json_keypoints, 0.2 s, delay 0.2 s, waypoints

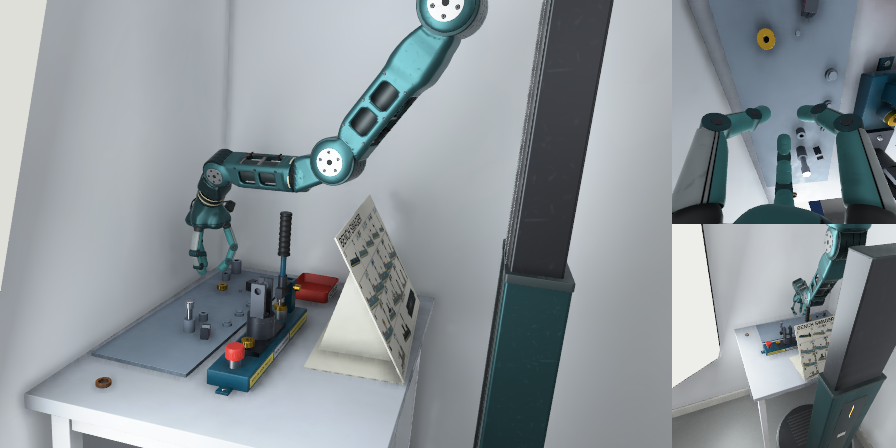R 565 -106 103, -5 1 -100, -79 61 4, 37, tips 0 -27 152, 23 13 153, -23 13 153. Base. Camera -7 1112 563, 22 -94 -25, -97 -25 8
{"arm": {"points": [571.3, -106.7, 222.7, 587.9, -123.6, 101.6, 542.6, -88.6, 104.1], "thumb": [0.0, -27.0, 152.3], "index": [23.2, 13.4, 152.6], "middle": [-23.3, 13.5, 152.6]}, "base": [0.0, 0.0, 0.000]}

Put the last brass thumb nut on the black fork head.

{"arm": {"points": [577.1, -182.7, 217.6, 594.9, -202.5, 97.1, 546.1, -172.2, 98.6], "thumb": [0.0, -27.5, 152.8], "index": [23.4, 13.9, 152.9], "middle": [-24.1, 13.3, 153.0]}, "base": [0.0, 0.0, 0.001]}
